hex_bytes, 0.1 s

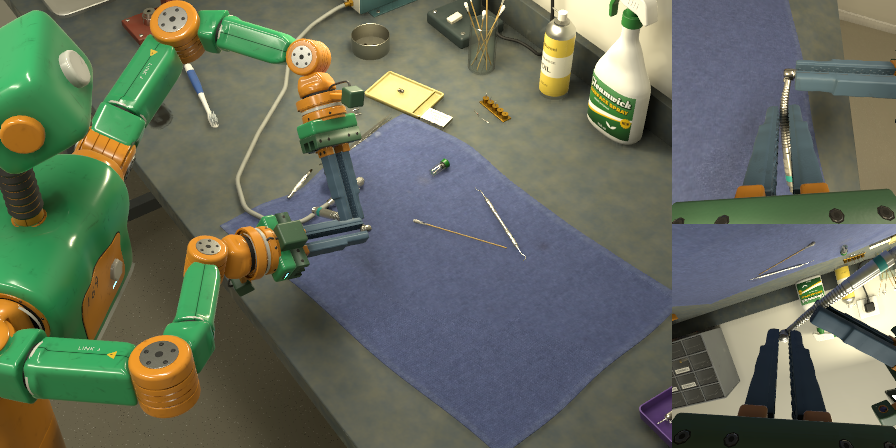R -14 1090 1085, 84 27 48, -37 -37 85, 10. L -21 1103 1133, 23 69 -68, -75 -32 -58, 9. Camera 1215, -3 70 71, 100 4 0

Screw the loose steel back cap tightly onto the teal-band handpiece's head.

8008008007FD803957E6B800800800800800800FFF
